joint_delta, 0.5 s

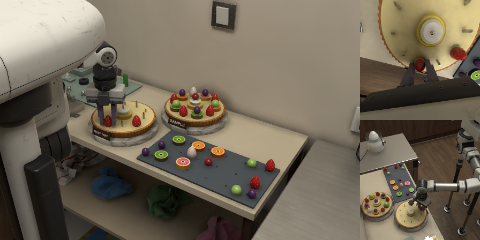R joints -81 92 94 107 90 86 124, 669 220 64, 0 0 -100, 49 -87 0, 27. Torso joints 675. Base. Camera -147 -550 729, 73 45 -51, 54 -84 3

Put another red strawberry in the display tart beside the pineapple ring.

R499514482501481513500515 B500500500
